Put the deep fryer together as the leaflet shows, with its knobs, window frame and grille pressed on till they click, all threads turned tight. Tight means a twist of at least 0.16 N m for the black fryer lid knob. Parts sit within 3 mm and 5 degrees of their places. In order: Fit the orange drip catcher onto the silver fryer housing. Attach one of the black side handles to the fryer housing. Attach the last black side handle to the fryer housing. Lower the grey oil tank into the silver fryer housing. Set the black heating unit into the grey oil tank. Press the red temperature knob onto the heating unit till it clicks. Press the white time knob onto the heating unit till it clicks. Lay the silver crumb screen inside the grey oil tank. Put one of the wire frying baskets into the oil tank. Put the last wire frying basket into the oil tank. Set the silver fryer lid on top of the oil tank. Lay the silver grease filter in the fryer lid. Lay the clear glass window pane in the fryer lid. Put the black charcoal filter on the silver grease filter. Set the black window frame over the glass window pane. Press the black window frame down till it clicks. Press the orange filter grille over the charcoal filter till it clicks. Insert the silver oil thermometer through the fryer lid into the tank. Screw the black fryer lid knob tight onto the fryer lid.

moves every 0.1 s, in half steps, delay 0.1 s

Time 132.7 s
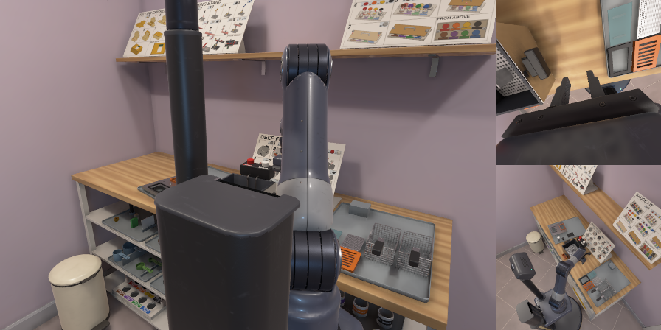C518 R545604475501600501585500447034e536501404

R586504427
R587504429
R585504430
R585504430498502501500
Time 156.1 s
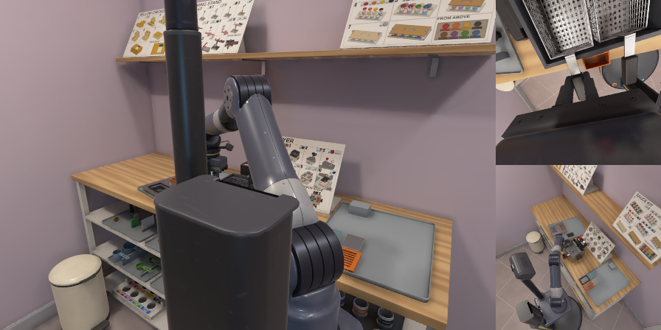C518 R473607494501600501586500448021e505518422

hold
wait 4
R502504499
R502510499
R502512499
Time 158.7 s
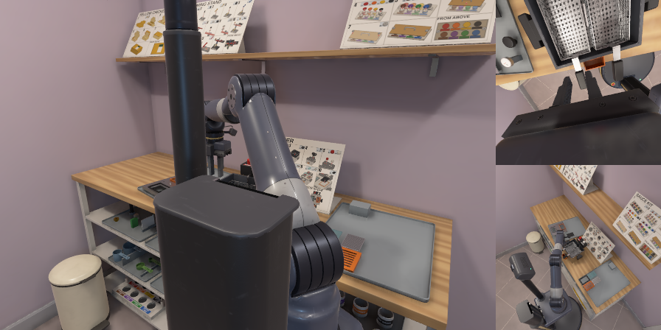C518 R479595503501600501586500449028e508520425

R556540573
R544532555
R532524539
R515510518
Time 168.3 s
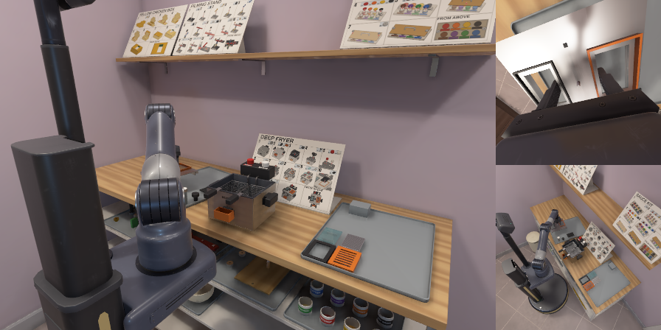C518 R411614581500600500570500572072e430539501

R540406470500516500500
R560426453500526500500
R576446442500532500500
R582462435500536500500
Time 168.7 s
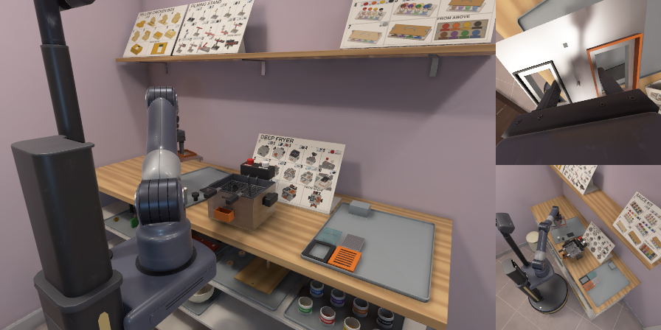C518 R423598572500600500582500558072e437523491

R585468433500538500500
R587468432500538500500
R587470432500536500500
R587470432499536498500
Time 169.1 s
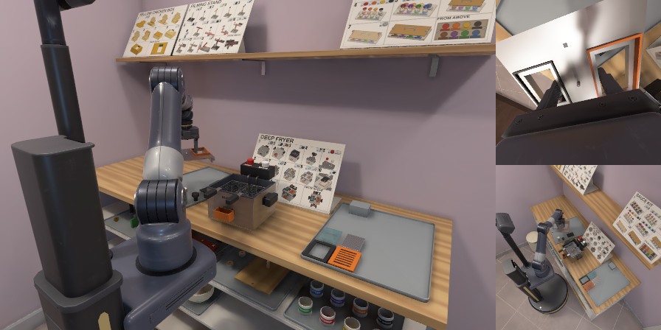C518 R442592557499600501595500532072e446510477

R586470435499536498500
R586470435500536500500
R585470433500538500500
R585470433499538498500
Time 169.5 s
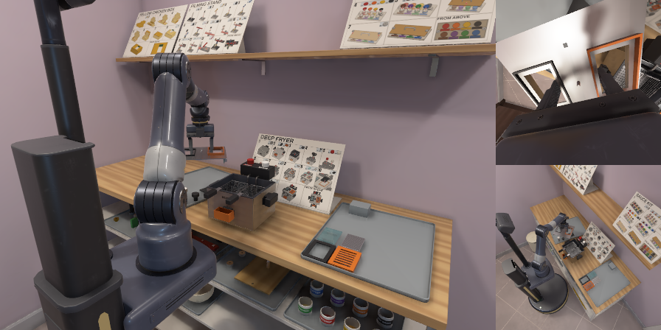C518 R460587543500600501600500504072e453502463

R588470434499536498500
R588470434500536500500
R588470434500536500500
R588472434500538500500
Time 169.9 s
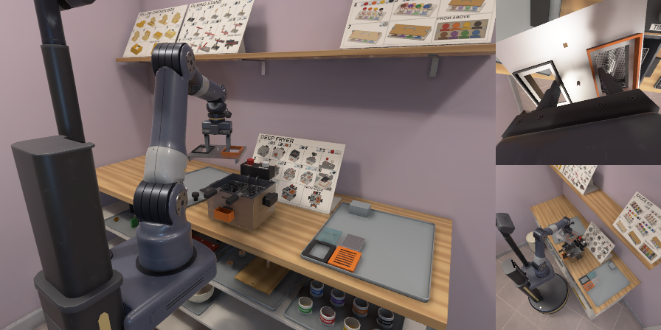C518 R477582530500600501598501479072e456498454

R585482433499538498500
R580496436499534498500
R563522454500526500500
R540550470500516500500
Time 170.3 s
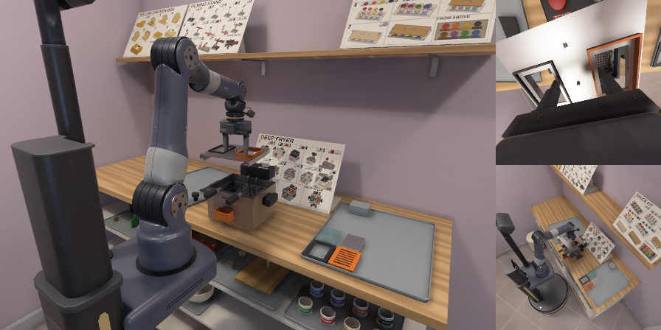C518 R496581515500600501587501451072e460496445

R520566483499508498500
R507570493
R502562496
R500548497
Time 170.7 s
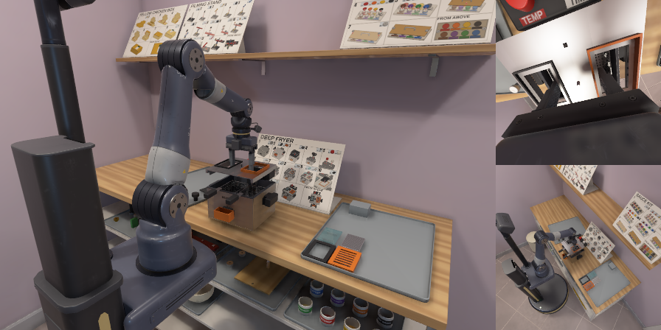C518 R499597514500600500586500448072e463497449

R499526498
hold
hold
hold
R502496499
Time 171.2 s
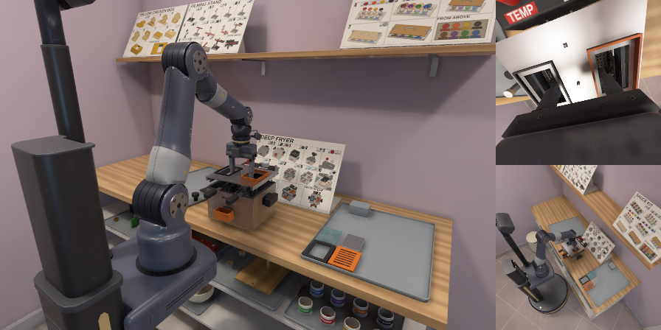C518 R499600514500600500586500448072e464498451

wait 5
R500498500
hold
hold
hold
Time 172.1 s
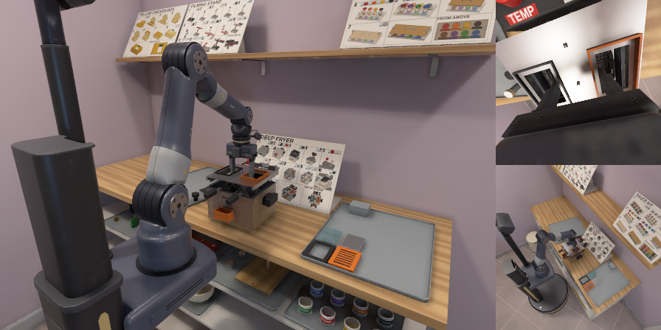C518 R499600514500600500586500448072e464498451

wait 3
R499498498
R500502500
R500504503
R500506503
R498506501
R500504500
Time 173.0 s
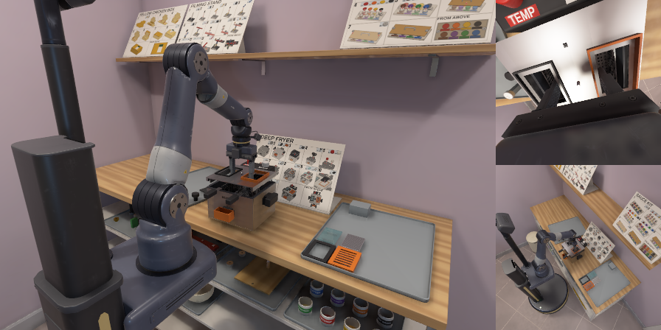C518 R499602515500600500586500448072e465499453

R500504500
R500506500
R499506498
R499506498
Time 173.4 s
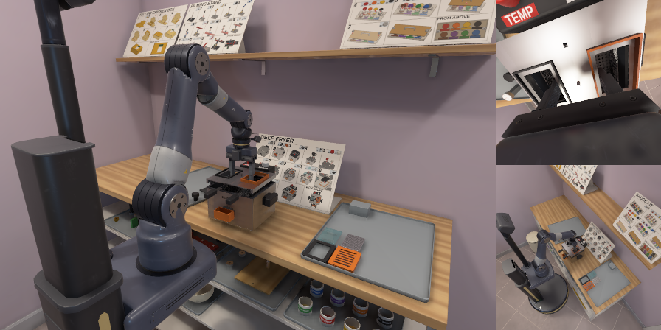C518 R499604515500600500586500448072e465499454

R500506497
R500506497
R500506497
R499506498
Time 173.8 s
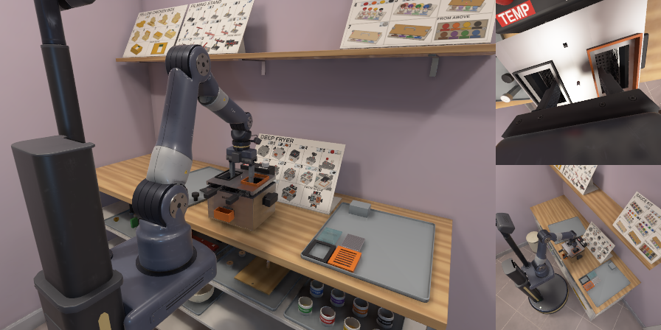C518 R499606515500600500586500448072e466500454

R499506498
R500506497
R502504499
hold
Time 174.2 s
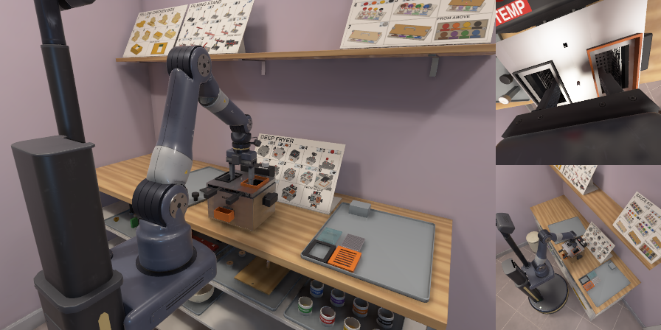C518 R499608515500600500586500448072e466500456

hold
hold
R499500498500502500510
R499500498500500500506
hold
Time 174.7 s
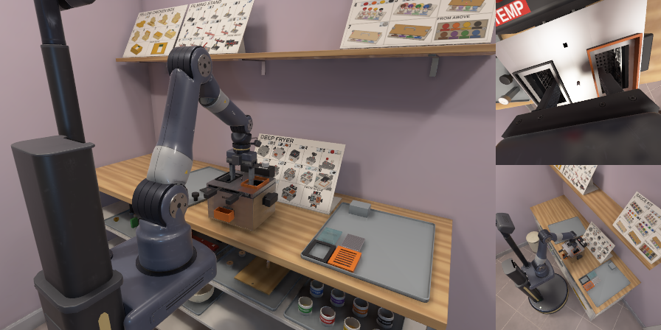C518 R499608515500600500585500448078e466500456

R500500497
hold
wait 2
R499486498
R499472498
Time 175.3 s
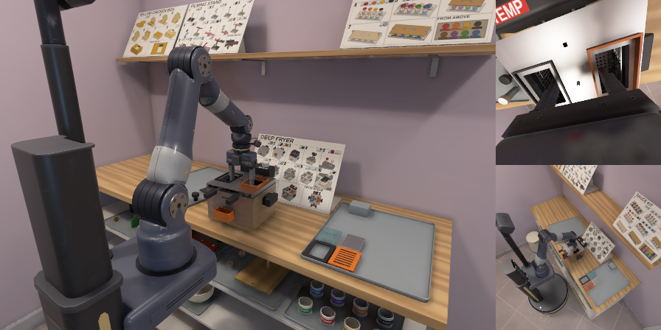C518 R498607515500600500586500448078e466500455

R502470499
R502476499
hold
R499494498
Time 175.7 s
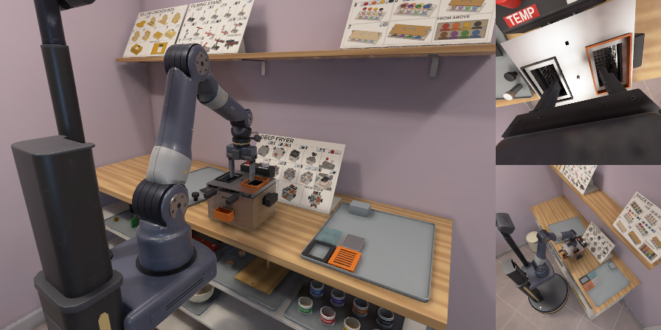C518 R499602515500600500586500448078e465499453

hold
hold
R502472499500502500490
R503440498
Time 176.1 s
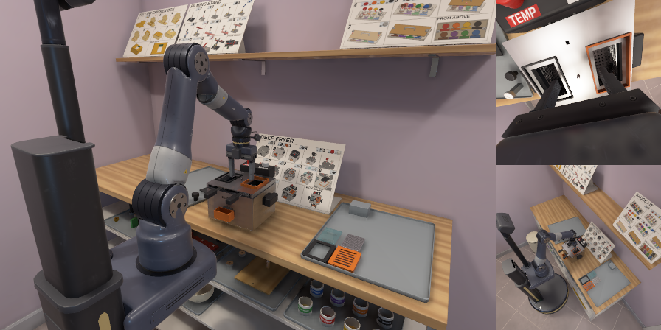C518 R499600515500600500585500448077e464498452

R510418493
R521416485
R550456470
R578508455
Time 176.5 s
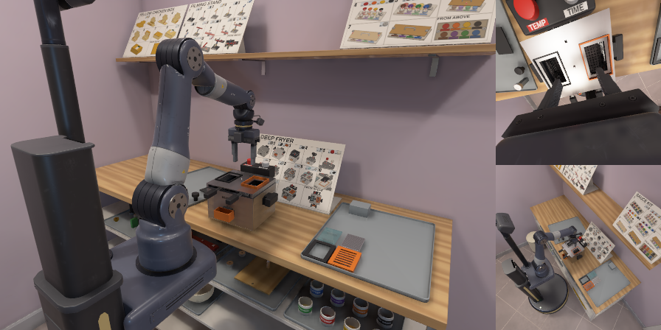C518 R504585512500600500585500448068e463496445

R592536447
R591540446
R589538445499502498500
R590540447
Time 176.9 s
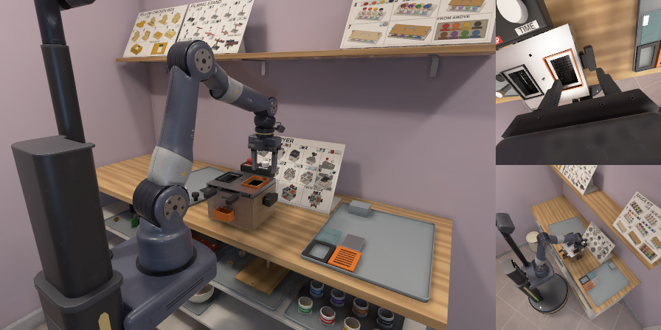C518 R524593500500600500585500447068e471498446

R590540447
R588538448500502500500
R590538447
R590540447
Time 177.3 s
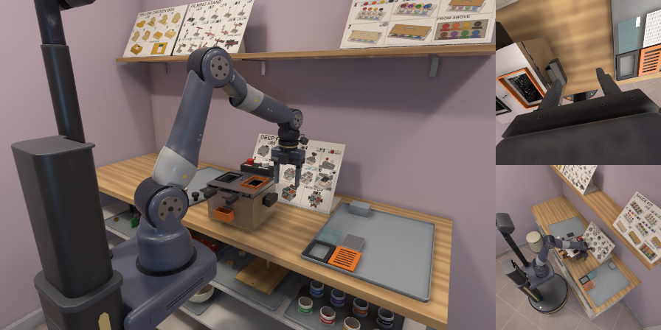C518 R544602489499600500584501446068e484503447

R588540448
R588538448
R590538447
R588538448499502498500
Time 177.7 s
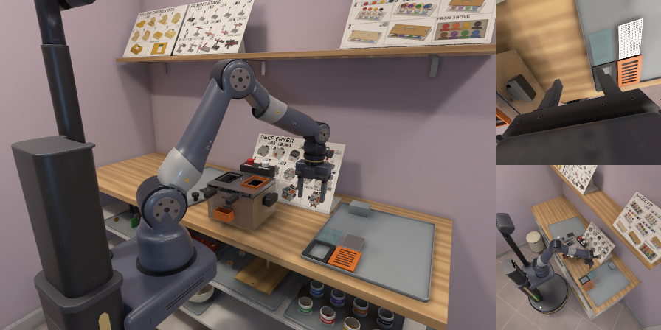C518 R564610477499600500584501446068e498511446

R586538449
R588538448502502499500
R586538449
R582538453
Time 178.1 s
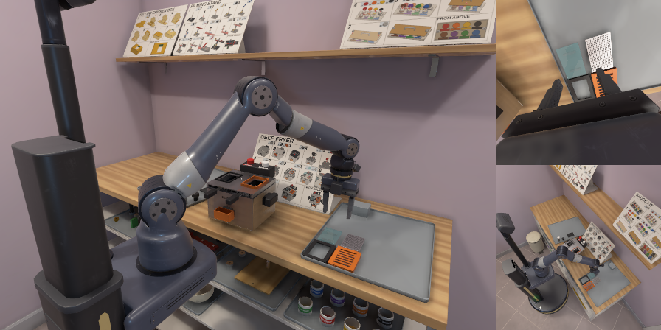C518 R583619466499600501583501445068e513522444

R557540467
R529538482
R510522493
hold
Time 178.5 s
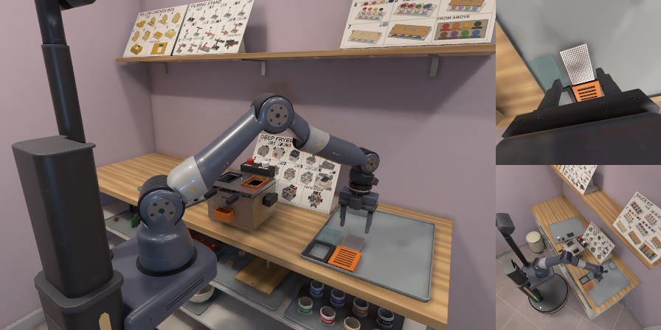C518 R592626461500600501584501445068e520530442

hold
hold
hold
hold
R496498501
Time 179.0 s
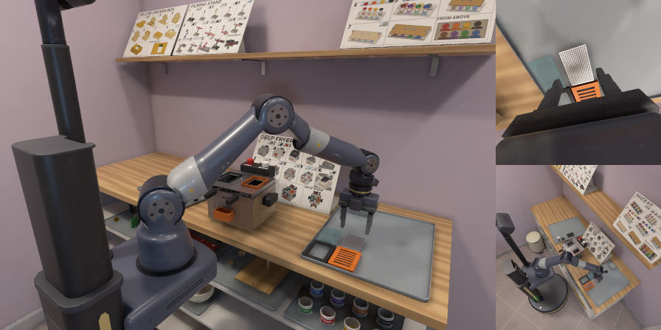C518 R592626461500600500584500445068e520530442

hold
hold
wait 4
R500518503
R501538504
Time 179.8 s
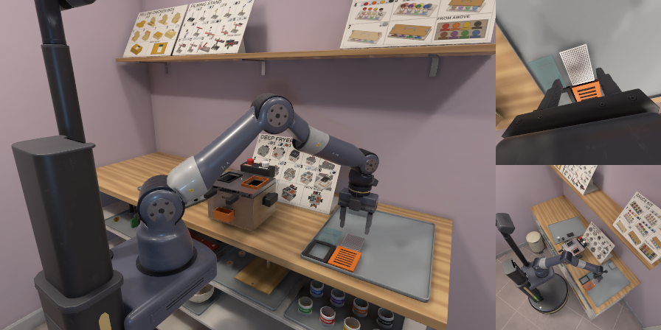C518 R592628462500600500583500445068e520530442

R501548502
R500544500
R497536500
R497524500
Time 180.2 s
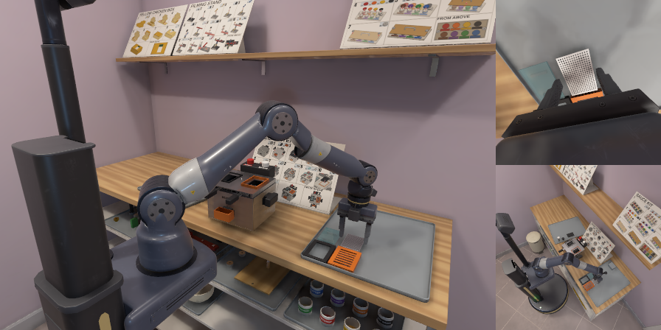C518 R592638462500600500583500445068e523535443

R499510498
hold
hold
hold
R497498500500500500460
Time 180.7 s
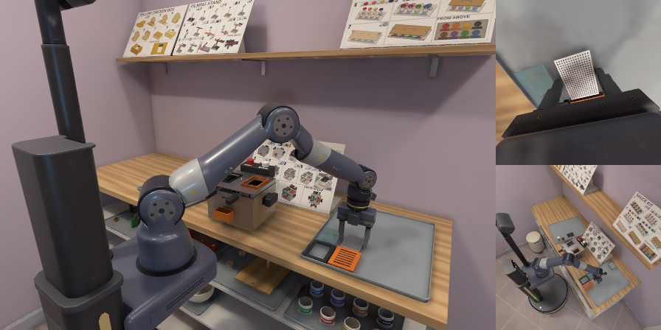C518 R592639462500600500583500445068e524536443

R497500500500500500460
R498500501500500500460
R500498500500500500490
R499498498500500500490
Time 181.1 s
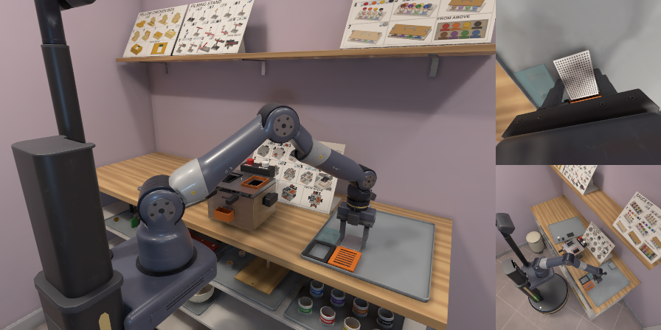C518 R592639462500600500583500445059e524536444

R499498498499500498490
hold
R497500500500500500500
hold
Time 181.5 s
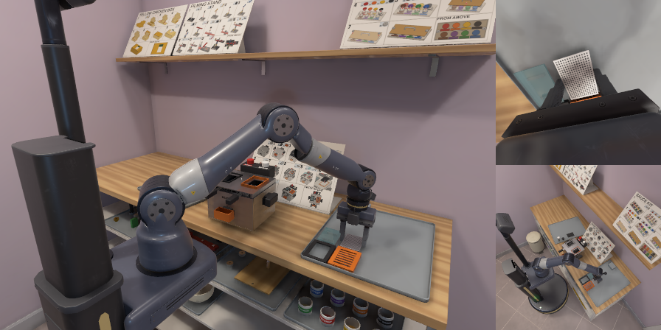C518 R592639462500600500583500445059e524536444

hold
hold
R500470500
R496440501
R478418511
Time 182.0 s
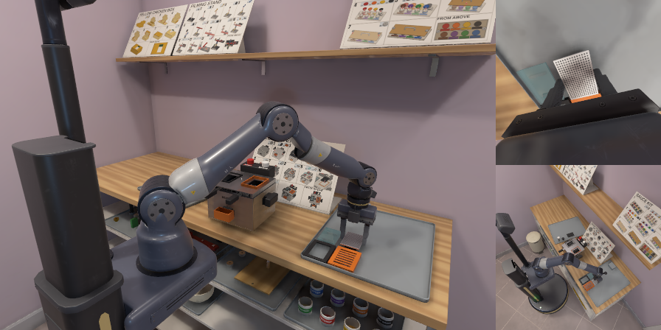C518 R592633462500600500583500445059e522533443

R456416524
R433428537
R417446546
R411456548501498502500
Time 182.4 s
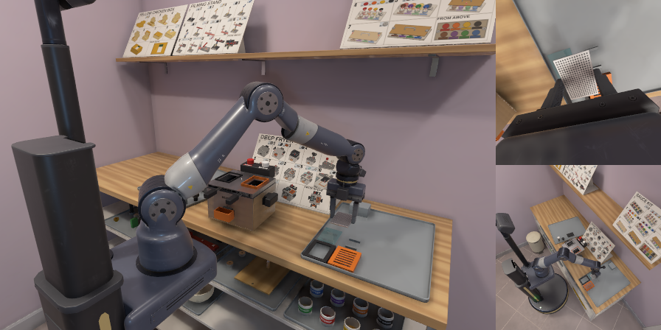C518 R579618470501600500583499445059e509519445

R410456549
R410456549
R409458552498498501500
R409458552
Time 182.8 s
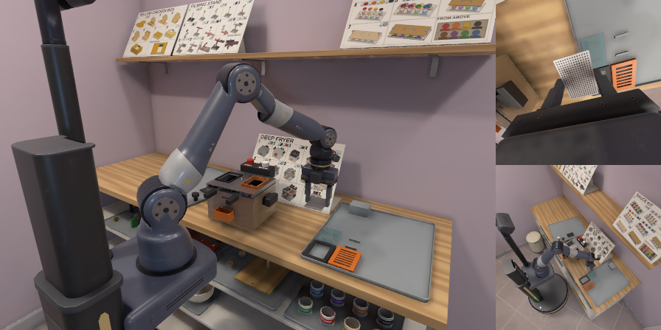C518 R559609481500600500584500446059e495509447

R410458549
R411458548
R412458549501498502500
R411458550
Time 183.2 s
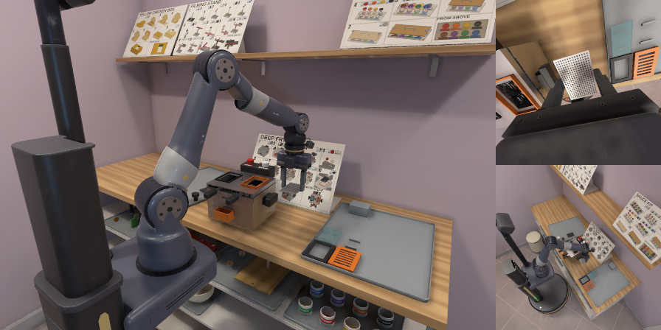C518 R539600492500600500585500447059e481502447

R410458549
R411458548
R414462548501498502500
R424486541
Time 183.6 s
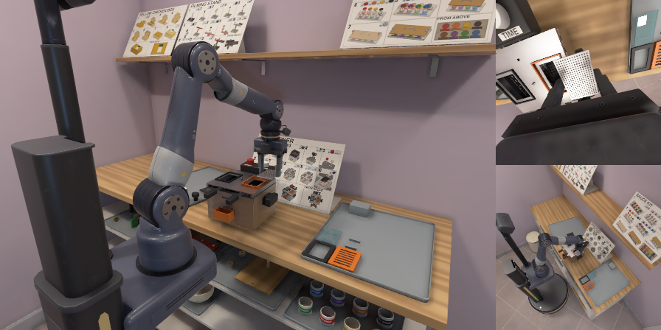C518 R519591503500600500585500448059e469498446

R440512533
R467534519
R491544504
R502528499
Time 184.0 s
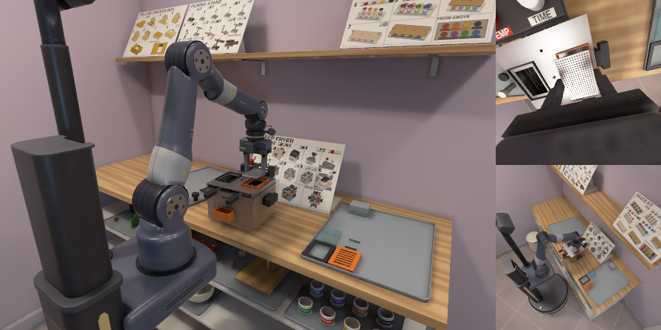C518 R511597508499600500585500448059e468498449

R500508497
hold
hold
hold
hold
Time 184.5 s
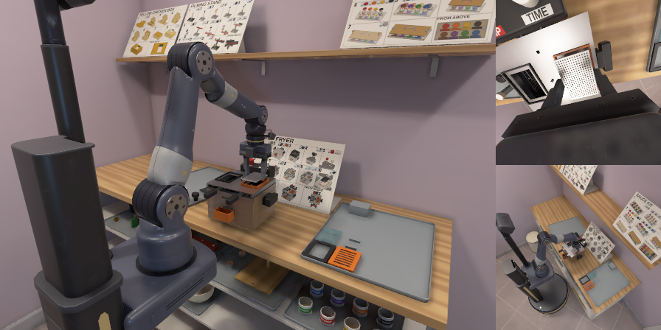C518 R511598507499600500585501448059e468498449

R502500499
R503500498
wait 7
R499502498
R499506498
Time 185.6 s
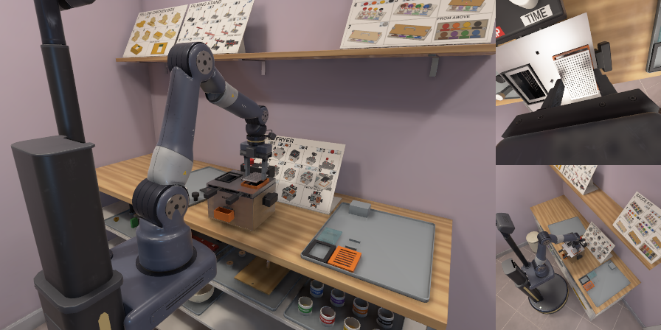C518 R512599507499600500585501448059e468498449

R499508498
R500506500
R500506500
R499508498
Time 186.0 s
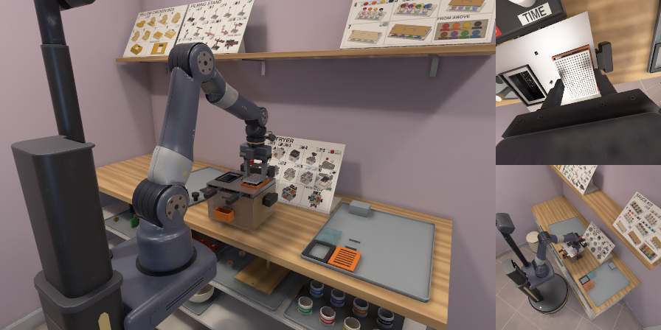C518 R511600507499600500585501448059e469499450

R499508498
R499506498
R500506497
R500506497
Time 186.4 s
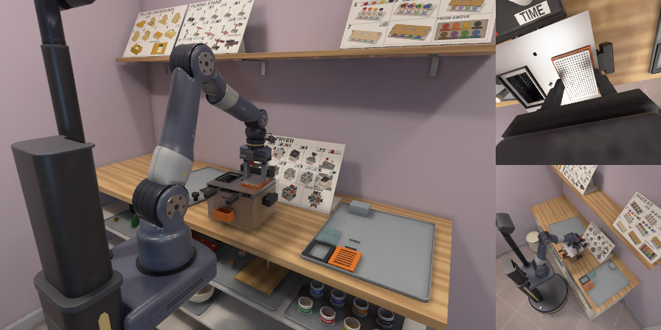C518 R511602507500600500585500448059e469499451

R499498498
hold
hold
R502500499
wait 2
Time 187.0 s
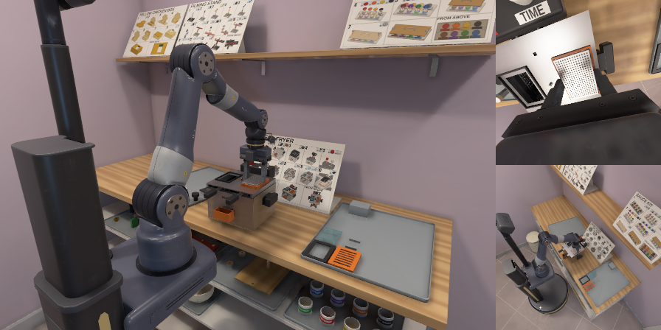C518 R511602508499600500585501448059e469499451

R499500498500500500510
R499500498500500500507
hold
hold
hold
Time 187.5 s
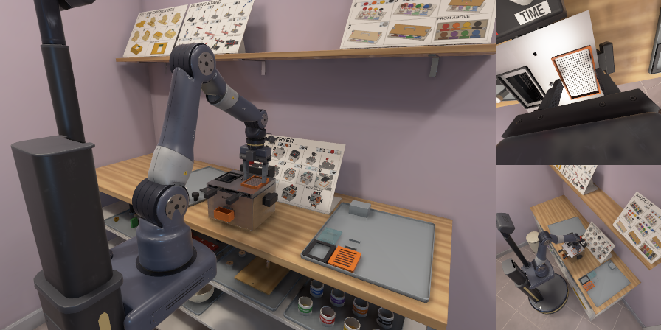C518 R511602508499600500585500448066e469499451

hold
R500474497500500500506
R505448497
R524440486
R548454474
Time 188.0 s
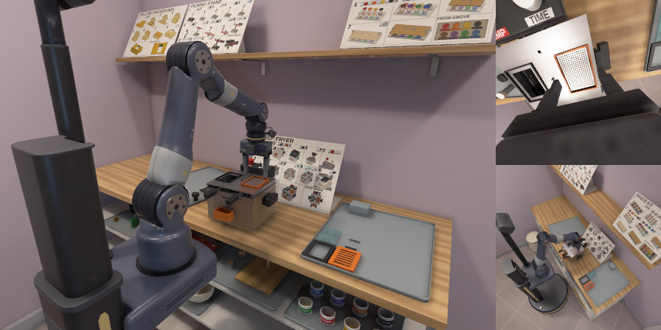C518 R513593506500600500585500448072e468498447

R568486462
R579518456500502500500
R584534453
R584536453
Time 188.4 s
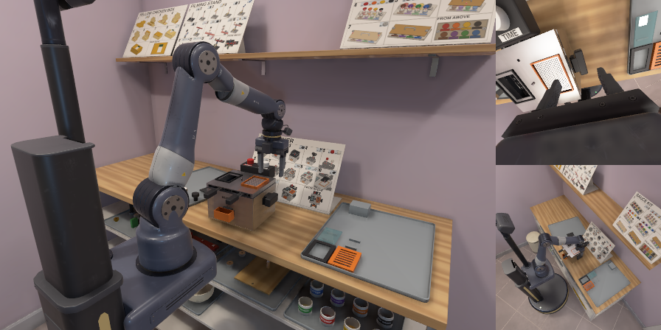C518 R530595497499600500585501447072e475499447

R583534454
R583534454499502498500
R584534453
R584536453
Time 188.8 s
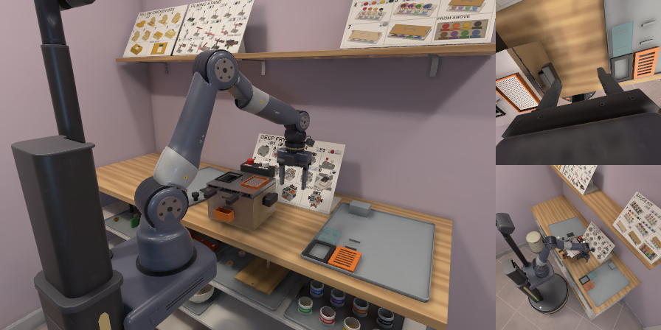C518 R549602487499600500584501446072e487505448

R583534454
R581534455500502497500
R581536455
R577540456
